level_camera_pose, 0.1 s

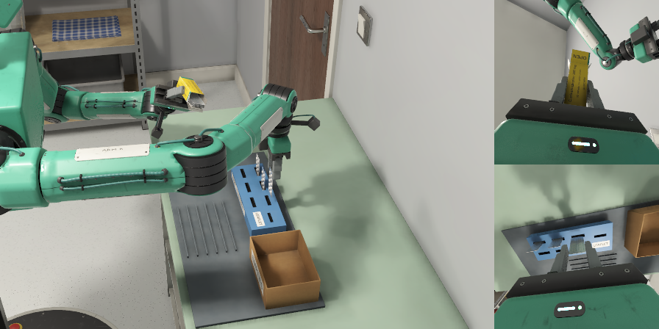R 87 1069 1355, 0 100 1, 21 1 -98, 34. L -129 907 1456, 50 -59 -63, 86 41 30, 36. Base. Camera 1214, 1 61 79, 100 -2 0
R522767589500600501521501402034 L468727614550441437586541530036 B500500500

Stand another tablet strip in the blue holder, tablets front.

R521769588500600501521501402032 L468727614550441437586541530031
